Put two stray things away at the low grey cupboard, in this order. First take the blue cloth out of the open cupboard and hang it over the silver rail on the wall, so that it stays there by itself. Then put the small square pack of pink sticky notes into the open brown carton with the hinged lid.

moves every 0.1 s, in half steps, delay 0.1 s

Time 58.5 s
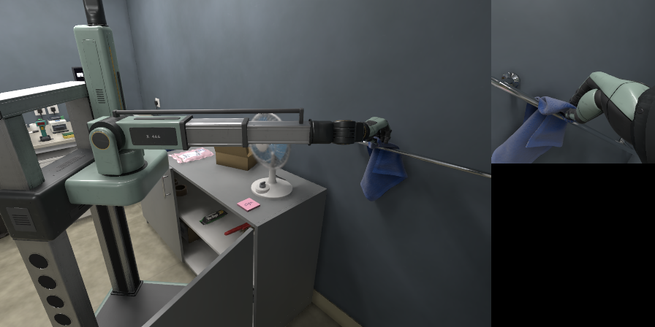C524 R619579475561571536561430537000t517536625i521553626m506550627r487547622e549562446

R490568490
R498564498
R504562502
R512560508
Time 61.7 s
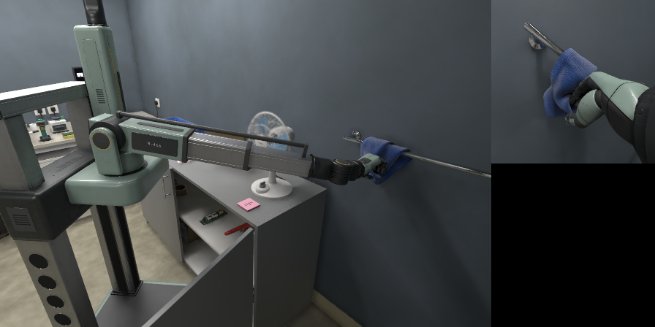C524 R623611478560571536561430537025t515527624i521568625m504567625r488565622e553590449

R498500496t500499500i500501500m500501500r500503500
R490500490t500495500i500505500m500505500r500507500
R481502481t500492500i500508500m500508500r500510500
R467502473t500489500i500510500m500510500r500511500
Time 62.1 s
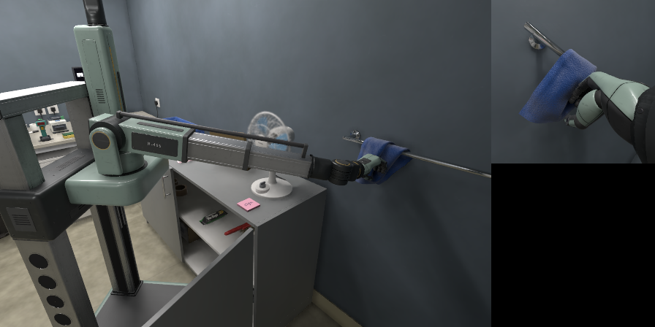C524 R622611477560571536561430537033t515523624i521571625m504571625r488572622e552590448

R457504464t500489500i500511500m500511500r500511500
R446506454t500488500i500511500m500511500r500511499
R438508447t500488500i500511500m500511500r500511499
R432508441t500488500i500511500m500511500r500511500
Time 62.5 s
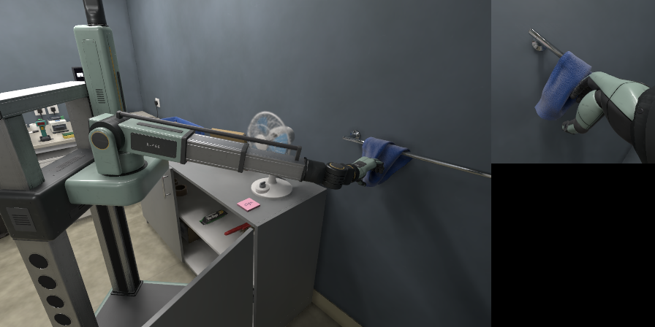C524 R614612470561571536561430537061t515509624i521585625m504585625r488586621e544591442

R432508441t500489500i500511500m500511500r500511500
R436508443t500489500i500511500m500511500r500510500
R446506454t500489500i500508501m500511500r500511500
R465504469t500489499i500510499m500511500r500510500
